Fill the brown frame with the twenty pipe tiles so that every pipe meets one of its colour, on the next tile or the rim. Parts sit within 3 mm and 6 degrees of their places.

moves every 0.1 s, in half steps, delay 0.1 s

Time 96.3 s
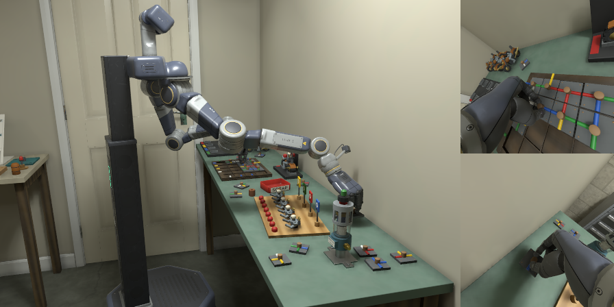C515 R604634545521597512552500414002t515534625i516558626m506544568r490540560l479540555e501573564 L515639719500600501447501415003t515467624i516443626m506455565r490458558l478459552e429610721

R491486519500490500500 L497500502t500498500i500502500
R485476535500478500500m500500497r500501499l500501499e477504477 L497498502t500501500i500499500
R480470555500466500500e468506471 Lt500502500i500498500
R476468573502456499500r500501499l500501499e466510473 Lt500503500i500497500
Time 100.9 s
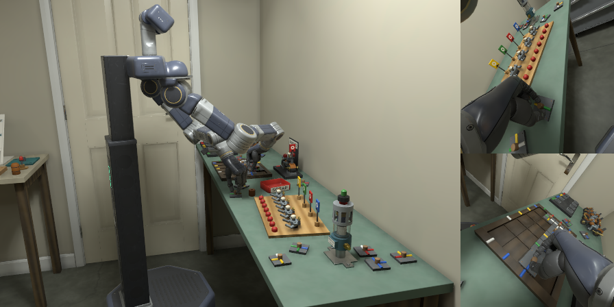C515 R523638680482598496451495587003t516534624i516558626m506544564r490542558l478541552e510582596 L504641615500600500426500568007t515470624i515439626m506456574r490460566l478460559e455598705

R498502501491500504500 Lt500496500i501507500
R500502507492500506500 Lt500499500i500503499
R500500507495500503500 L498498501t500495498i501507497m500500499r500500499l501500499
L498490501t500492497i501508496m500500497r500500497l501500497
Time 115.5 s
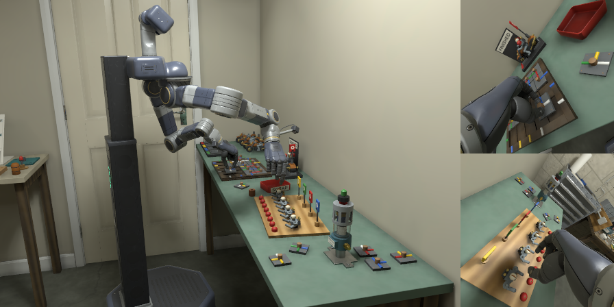C515 R545619579499600502515502401020t515522624i515571625m507543574r490540566l479540559e497542550 L498634674497597525403503477001t515464624i515439625m507455564r490458557l478459552e429611716

R506496381499512498500e445494463 L497506495498500501500
R506496381500512500500e445504468
R508496379499512498500e454504476
R506500381497512500500e466498483
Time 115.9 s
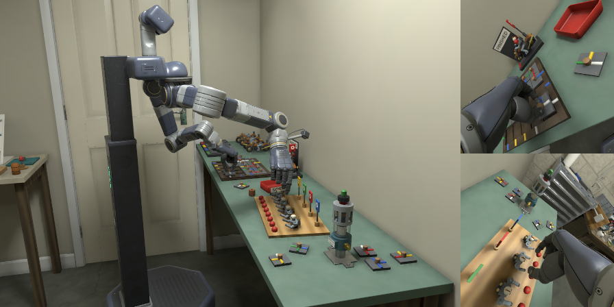C515 R547618552499600502506502400020t515522624i515571625m507543574r490540566l479540559e484540541 L497636673496597524403502477001t515464624i515439625m507455564r490458557l478459552e429611715

R506502383499512498500e476500490
R507506385499512498500e483506493
R505514389499512498500e496514498
R503524404499510498500
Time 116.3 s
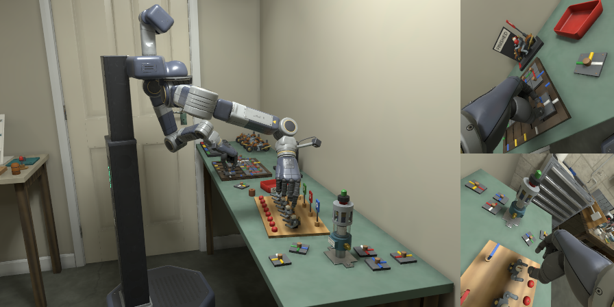C515 R549620525499600502497502400020t515522624i515571625m507543574r490540566l479540559e478541538 L497636673496597524403502477001t515464624i515439625m507455564r490458557l478459552e429611715

R503528417497508500500
R504534429497508500500
R503538439497508500500
R501538450497506500500
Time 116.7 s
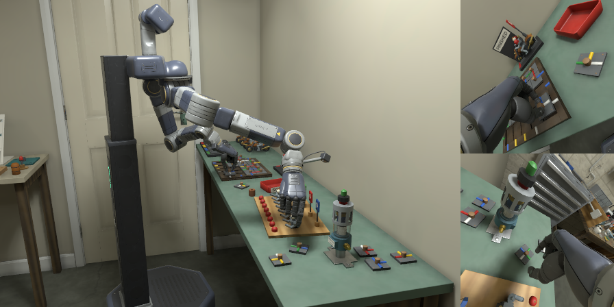C515 R550627507499600501490501401020t515522624i515571625m507543574r490540566l479540559e479546539 L497636673496597524403502477001t515464624i515439625m507455564r490458557l478459552e429610715

R499530464499504498500
R497516482499502498500
L496498501t502492498
hold
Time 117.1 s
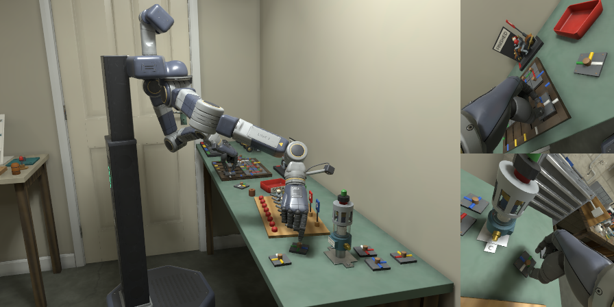C515 R550633500499600500487500401020t515522624i515571625m507543574r490540566l479540559e481552541 L497636673496597524403502477001t515464624i515439625m507455564r490458557l478459552e429610715

hold
hold
hold
R498496504 L498500504
hold
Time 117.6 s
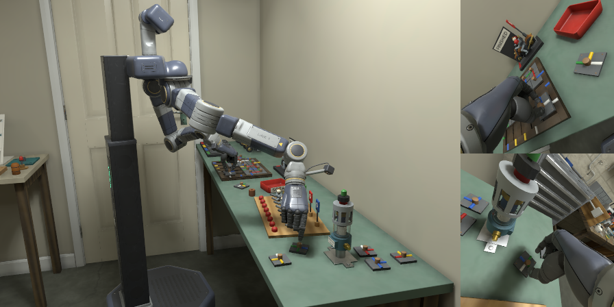C515 R550633500500600500487500401020t515522624i515571625m507543574r490540566l479540559e481552541 L497636673496597524403502477001t516464625i515439625m507455564r490458557l478459552e429610715

hold
L498498501
hold
hold
R497508502t500505500i500496500 L496504501504504499500
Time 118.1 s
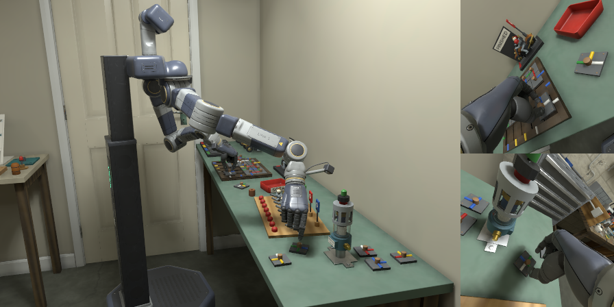C515 R550633500500600500487500401020t515522624i515571625m507543574r490540566l479540559e481552541 L497636673496597524403502477001t516464625i515439625m507455564r490458557l478459552e428611715

R498526504e510512507 L494510502512510496500
R498534504i500496500e514516510 L494512502511508495500
R498528501499502498500t500504500i500496500 L496510501503504498500
R497518500t500504500i500496500 L496506498
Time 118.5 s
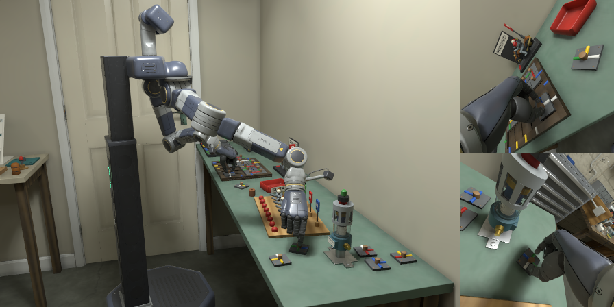C515 R550639501500600500487500401014t515527624i515567625m507543574r490540566l479540559e483554542 L497638673500595530402506482001t516464625i515439625m507455564r490458557l478459552e427611715

R497510502500500500500t500504500i500496500 L494502495
R498504501t500504500i500496500 L495500496498500501500
R498500501t500504500i500496500 L497502500493500505500
Rt500504500i500496500 L500502503491500504500
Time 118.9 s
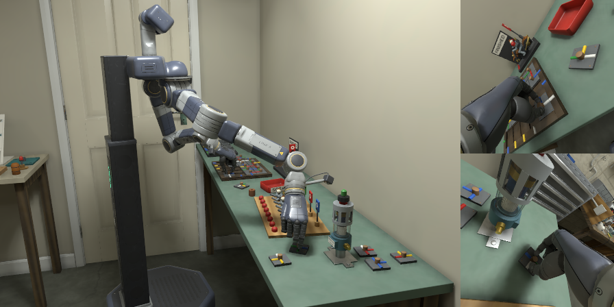C515 R550641501500600500487500401007t515531624i516563625m507543574r490540566l479540559e484556543 L496638673499596529402504482001t515463625i515439625m507455564r490458557l478459552e426612715

Rt500504500i501495500 L499502506492500503500
R496492501t500504500i500501500 L499502506497500502500
R497484502t500501500i500499500 L500500503498500501500
R498472501t500504498i500494498m500500499r500500499
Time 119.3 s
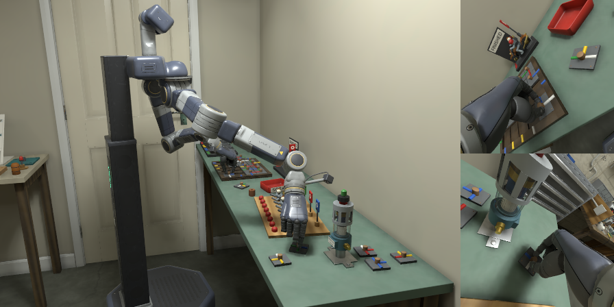C515 R550640501500600500487500401003t515535625i516561626m507543574r490540566l479540559e483556542 L497639673496597525402501482001t516463625i515439625m507455564r490458557l478459552e425612715

R497462500t500506498i501490497m500500497r500500497l500500497
R497468500t500504498i501494498
R498484501t500504499m500500497r500500497
Ri501496499m500500497r500501498l500501498
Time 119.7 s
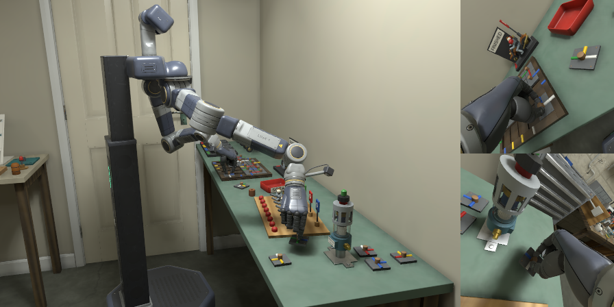C515 R550634501500600500487500401002t515534624i516559625m507543572r490540563l479540557e482553541 L497639673496597524402501482001t516463625i515439625m507455564r490458557l478459552e425612715

Rt501505499m500500497r500501498
Lt500493498
R499490508500496500500 Lt500497499i501504499
R498478518500492500500 L498498501t500501500i500499500
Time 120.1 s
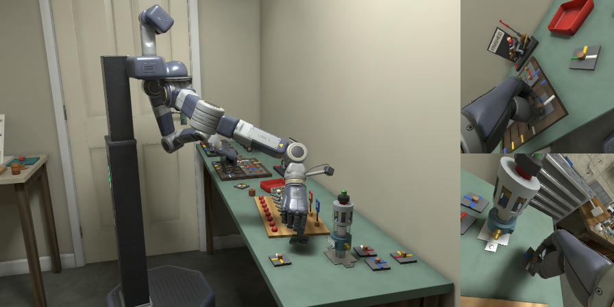C515 R550634501500600500487500401002t515534624i516559625m507543569r490541561l478541555e482552541 L497639673496597524402501482001t516464625i515439625m507455564r490458557l478459552e425612715

R498464531500488500500e482470488 Lt500501500i500498500
R498452543500482500500e478458486 L497498502t500502500i499497500
R498446553500476500500 L497496502t500503500i499496500
R498448560501474502500 L498494501t500510500i500492500m500500502r500500502l500501501
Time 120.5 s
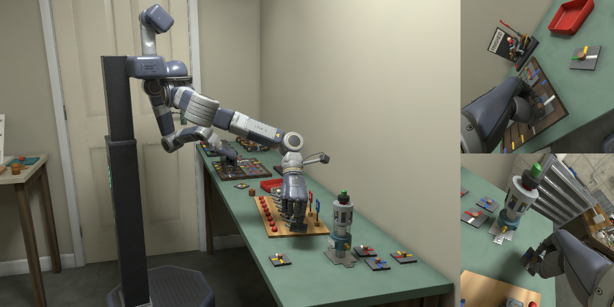C515 R551625508500600500499500400002t515534624i516559625m507543569r490541561l478541555e478546538 L497639673496597524402501482005t515466625i515437625m507455564r490458557l478459552e425611715

R499456567501474502500 L498488501t500511500i500492500m500499504r500503503l500500503
R497462576498470501500e485468493 L498480501i500495500m499500505r500502506l500501503e507500500
R494470592498464501500m500500499r500501499e488468496 L497470507500502500500m499500506r500501505e515500504
R489478613501460502500i500496499e488476496 L499464516500506500500m499501505r500500504l501502504
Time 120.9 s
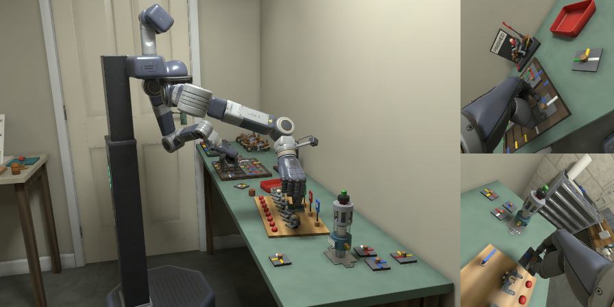C515 R551616524499600499521499402002t515534624i516559625m507543569r490541561l478541555e473539536 L497635674496597524402501482019t515477625i515429626m506455568r490460562l478459555e426611715

R483488625501454502500e492484499 L504460537497512500500m500500502
R480494627500450500500e498488501 L507456559494520499500m500500502r500500502
R475500628501448502500e503494500 L511468581493528500500m500500502l500500502e431514492
R471502626501448502500e507496503 L514484603491534501500e415512470
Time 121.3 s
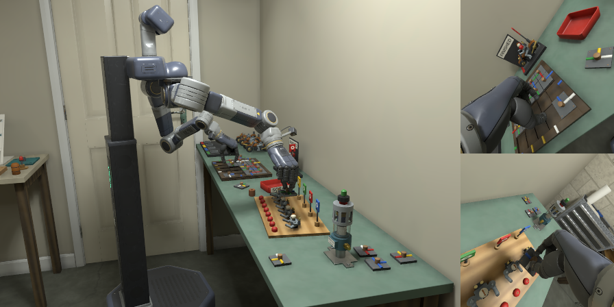C515 R548614552499600498554499416002t515535624i516560625m507543568r490542560l478541555e471534536 L499627683499598522400500494020t515477625i515429626m506456572r490460565l479461558e423612718

R466506625500446500500e510500503 L515496614491538501500e436508472
R463506624502444499500e513502505 L517500618492540499500m500500501e475502496
R462504623503442500500e516502506 L520500618493540500500
R461502621501442502500e527504510 L520500618492542503500
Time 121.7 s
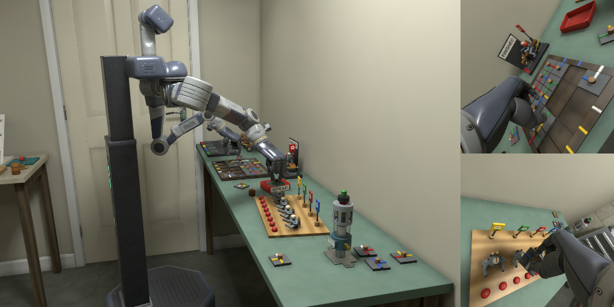C515 R540616579500600498584499446002t515535624i516560625m507543568r490542560l478541555e474534537 L503626708503599514403500522020t515477625i515429626m506456574r490460566l479461559e410614714

R461502618500442500500e535508515 L519500617491542504500
R461504618502442499500e543508519 L519498614491540504500
R458508618503442500500e549514524 L519498614492540503500
R457508619501442502500e559518532 L519498614492540503500
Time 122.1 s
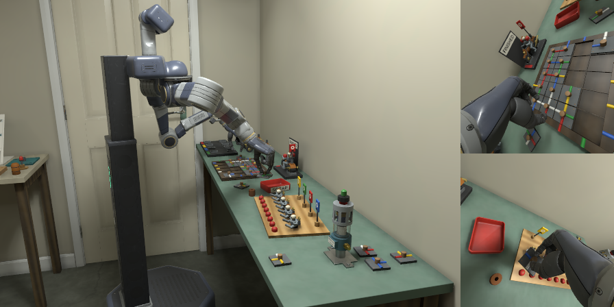C515 R532617606501600498599499488002t515535624i516560625m507543568r490542560l478541555e482535540 L508626734503600507414499551020t515477625i515429626m506456574r490460566l479461559e417609731

R457508619501442502500e566520541 L517504603492538506500
R457508619501440502500e570518551 L515516587493532505500
R454510618503440500500e574514560 L511528564497522502500
R453510617502440499500 L504534541498514501500
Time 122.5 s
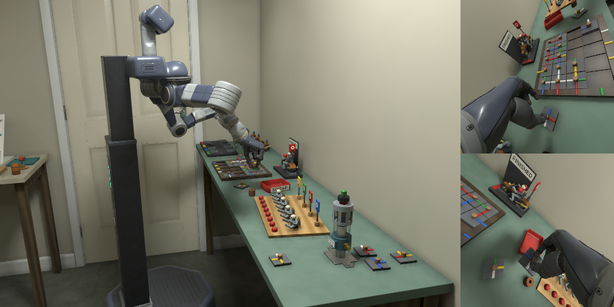C515 R523619633500600498594500534002t515535624i516560625m507543568r490542560l478541555e496539549 L512629755501600501430500572020t515477625i515429626m506456574r490460566l479461559e427597748

R450508616500440500500 L501526522500508500500
R450506616501442502500i501495499e567506592 L500512507
R450508616503442500500t501506498i501494498l500500499e562498598
R453508617503440500500i501493498m500501499r500500499e552496605 L497500500500500500500
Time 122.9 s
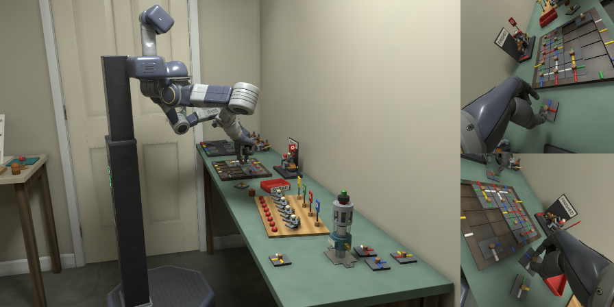C515 R513621659501600499569500572002t515535624i516560626m507543568r490542560l478541555e512542566 L513633759500600500434500575020t515477625i515429626m506456574r490460566l479461559e430594751

R453508617501440502500t501507498m500501498r499500498l500500498e545488613
R452508615501440502500e535480622 Le503498500
R452512615502440499500m500500498r500501498e523472633
R452514615500440500500e510460642
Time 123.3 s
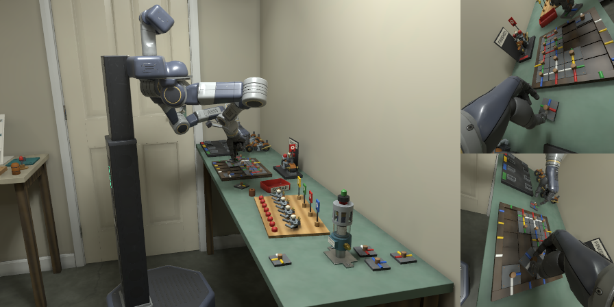C515 R502624685500600499529501596002t516535624i516559625m507544566r490542558l478541553e523539592 L513633759500600500434500575020t515477625i515429626m506456574r490460566l479461559e430594751

R460512599501450502500e495458631
R472510571503464500500e485458604
R478510552503472500500e480462585 L498498497
R482510547501474502500e477470578
